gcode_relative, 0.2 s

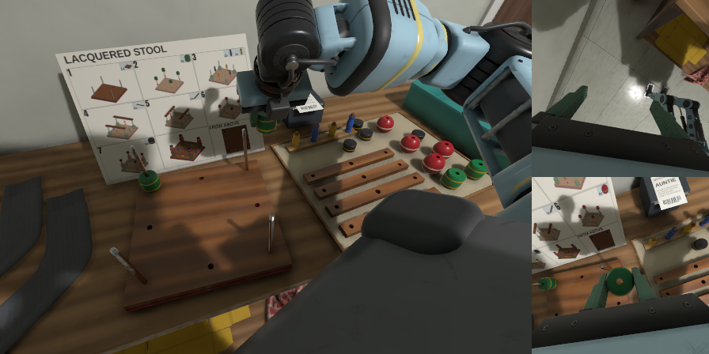R 516 -312 189, 44 -21 -87, -42 -91 0, 40. L 303 548 156, 0 0 -100, 0 -100 0, 110. Base. Head -39 47. Camera 192 -50 462, 53 -43 -73, -63 -78 0

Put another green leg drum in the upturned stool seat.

T1 G91 G1 X11.9 Y5.9 Z-0.5 A0.0 B0.0 C0.0 S1.2
